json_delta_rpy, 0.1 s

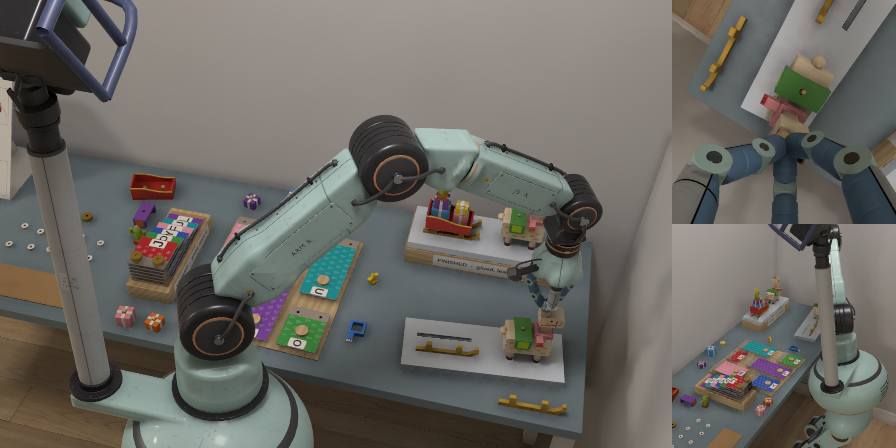R 253 -532 186, -1 1 -100, 100 10 -1, 0, tips 0 -6 145, 7 5 147, -5 4 146. Base. Camera -800 -402 1354, 69 18 -70, 25 -97 -1

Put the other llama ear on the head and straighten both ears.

{"arm": {"position": {"x": 0.0, "y": 0.0, "z": 5.4}, "grip": 0.03, "thumb": {"thumb_x": 0.0, "thumb_y": 1.1, "thumb_z": -1.1}, "index": {"index_x": -1.1, "index_y": -0.9, "index_z": -2.0}, "middle": {"middle_x": 0.1, "middle_y": -1.0, "middle_z": -1.1}}}
